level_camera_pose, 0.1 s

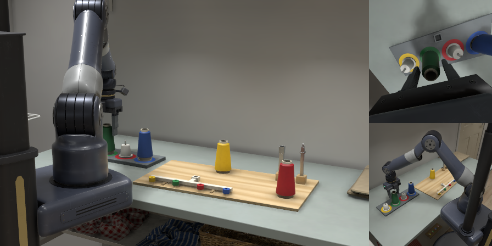R -280 445 1887, 1 100 -1, 87 -1 -49, 58. Camera 544, 0 21 98, 100 0 0
R430611722501600499587499451058

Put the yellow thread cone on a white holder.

R430611722501600499587499451062
